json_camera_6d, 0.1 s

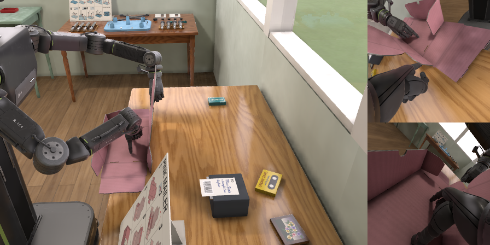R -211 88 1326, 1 84 54, -7 -53 84, 58, tips 14 -9 102, 13 86 105, 5 37 62, -9 34 55, -18 33 50. L -125 -101 1545, 19 63 75, 6 -77 63, 0, tips 22 -70 73, 22 -121 82, 5 -34 54, -8 -32 49, -20 -31 46. Base. Camera 1567, -1 -85 -53
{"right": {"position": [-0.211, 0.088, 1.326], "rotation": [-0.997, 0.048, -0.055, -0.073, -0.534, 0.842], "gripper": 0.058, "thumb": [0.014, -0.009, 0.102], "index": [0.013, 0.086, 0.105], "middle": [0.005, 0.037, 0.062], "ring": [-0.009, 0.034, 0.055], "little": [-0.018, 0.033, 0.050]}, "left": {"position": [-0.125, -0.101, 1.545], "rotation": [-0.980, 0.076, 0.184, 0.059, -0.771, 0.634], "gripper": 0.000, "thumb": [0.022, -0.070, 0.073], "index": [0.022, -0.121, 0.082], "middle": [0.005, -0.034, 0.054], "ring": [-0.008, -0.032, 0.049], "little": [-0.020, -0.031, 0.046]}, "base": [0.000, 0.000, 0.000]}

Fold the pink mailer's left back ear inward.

{"right": {"position": [-0.211, 0.096, 1.329], "rotation": [-0.997, 0.045, -0.056, -0.071, -0.530, 0.845], "gripper": 0.043, "thumb": [0.012, -0.006, 0.103], "index": [0.013, 0.075, 0.107], "middle": [0.005, 0.037, 0.062], "ring": [-0.009, 0.034, 0.055], "little": [-0.018, 0.033, 0.051]}, "left": {"position": [-0.167, -0.098, 1.540], "rotation": [-0.991, 0.090, 0.097, -0.004, -0.753, 0.658], "gripper": 0.000, "thumb": [0.023, -0.070, 0.073], "index": [0.023, -0.121, 0.082], "middle": [0.005, -0.034, 0.054], "ring": [-0.008, -0.031, 0.050], "little": [-0.020, -0.031, 0.046]}, "base": [0.000, 0.000, 0.000]}
